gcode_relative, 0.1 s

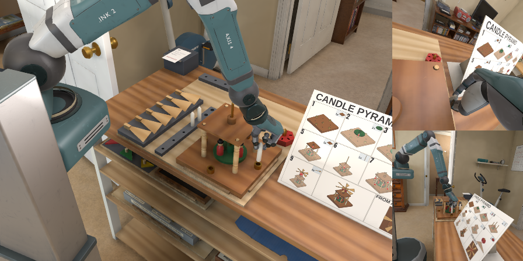R 407 -409 121, 1 20 -98, 46 -87 -17, 3, tips 16 34 124, 17 58 125, 7 45 63. Base. Camera -418 -545 843, 72 30 -63, 38 -92 -1

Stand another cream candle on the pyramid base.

G91 G1 X-0.2 Y0.1 Z-2.7 A0.0 B0.0 C0.0 S0.0
